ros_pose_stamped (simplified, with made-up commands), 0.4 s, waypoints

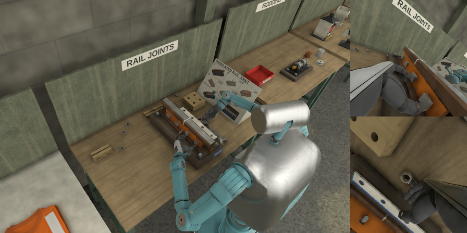R 568 -162 73, -1 100 -5, 0 -5 -100, 30, tips 15 24 125, 24 69 125, 7 69 125. L 465 74 114, 3 -94 -34, -100 -3 0, 71, tips 15 -4 124, 24 -90 125, 6 -90 125. Base. Camera -119 795 1329, 48 -48 -74, -64 -77 8
right_pose: {position: {x: 0.5682, y: -0.1617, z: 0.0735}, orientation: {x: -0.726, y: -0.001, z: 0.002, w: 0.688}}
right_gripper: {position: 0.0300}
right_thumb: {thumb_x: 0.0153, thumb_y: 0.0242, thumb_z: 0.1246}
right_index: {index_x: 0.0240, index_y: 0.0691, index_z: 0.1251}
right_middle: {middle_x: 0.0067, middle_y: 0.0693, middle_z: 0.1250}
left_pose: {position: {x: 0.4654, y: 0.0741, z: 0.1140}, orientation: {x: 0.587, y: -0.570, z: 0.412, w: 0.401}}
left_gripper: {position: 0.0713}
left_thumb: {thumb_x: 0.0150, thumb_y: -0.0038, thumb_z: 0.1242}
left_index: {index_x: 0.0237, index_y: -0.0901, index_z: 0.1253}
left_middle: {middle_x: 0.0064, middle_y: -0.0901, middle_z: 0.1252}
base: {forward: 0.0000, left: 0.0000, turn_left: 0.000}

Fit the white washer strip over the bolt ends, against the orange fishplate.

right_pose: {position: {x: 0.5680, y: -0.1610, z: 0.0727}, orientation: {x: -0.727, y: -0.003, z: 0.002, w: 0.687}}
right_gripper: {position: 0.0292}
right_thumb: {thumb_x: 0.0155, thumb_y: 0.0250, thumb_z: 0.1241}
right_index: {index_x: 0.0240, index_y: 0.0683, index_z: 0.1251}
right_middle: {middle_x: 0.0067, middle_y: 0.0691, middle_z: 0.1252}
left_pose: {position: {x: 0.4800, y: 0.0697, z: 0.1140}, orientation: {x: 0.589, y: -0.568, z: 0.413, w: 0.399}}
left_gripper: {position: 0.0717}
left_thumb: {thumb_x: 0.0152, thumb_y: -0.0041, thumb_z: 0.1242}
left_index: {index_x: 0.0237, index_y: -0.0898, index_z: 0.1253}
left_middle: {middle_x: 0.0065, middle_y: -0.0903, middle_z: 0.1253}
base: {forward: 0.0000, left: 0.0003, turn_left: 0.000}
